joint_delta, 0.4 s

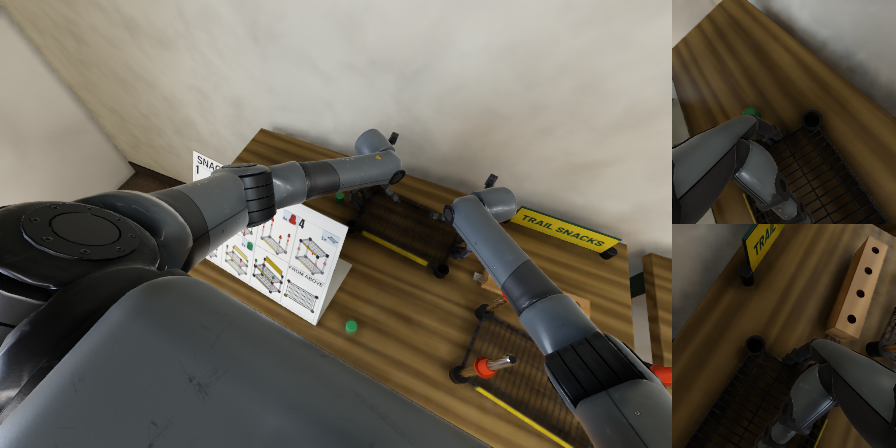R joints 41 11 -51 53 39 -67 138, 630 -36 58, 16 65 -74, -2 -75 -66, 96, tips 17 -13 122, 29 105 124, 6 108 125, -18 107 121. L joints 44 25 -55 54 51 -69 124, 639 174 59, 5 -58 -81, -2 -81 58, 96, tips 17 13 122, 29 -106 124, 6 -108 124, -18 -107 121. Torso joints 891. Base. Camera 111 33 781, 47 25 -85, 47 -88 0

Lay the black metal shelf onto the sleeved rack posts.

R506537518591534453493493t500500500i500498501m500487502r501490502 L490538534613504440554492t500500500i499507502m500513502r501509503 T501 B500500500
